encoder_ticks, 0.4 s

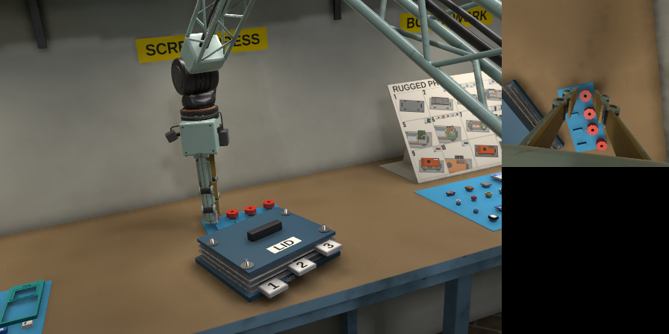R joints 77 50 79 0 51 -55, 239 -896 836, 0 0 -100, -38 -93 0, 41. Torso joints 27. Base. Camera 442 106 1277, -29 -91 -31, -94 33 -9
2923,2620,2945,2050,2629,1424,41,27,0,0,2048

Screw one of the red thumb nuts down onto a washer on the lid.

2923,2620,2946,2050,2629,1424,1,27,0,0,2048
